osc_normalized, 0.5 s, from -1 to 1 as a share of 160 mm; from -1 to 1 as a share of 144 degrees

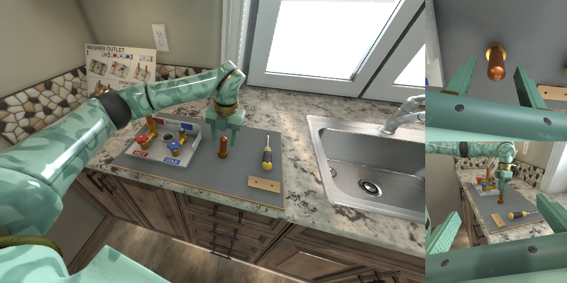R 340 -293 265, 30 95 -7, 91 -27 31, 110. L 526 147 94, 1 0 -100, 1 -100 0, 55. Base. Camera 140 31 470, 67 27 -69, 38 -93 0

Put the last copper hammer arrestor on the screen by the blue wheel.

[0.000, 0.000, 0.000, 0.000, 0.000, 0.000, -1.00, 0.002, 0.005, -0.309, 0.000, 0.001, 0.000, 0.00, 0.000, 0.000, 0.000]
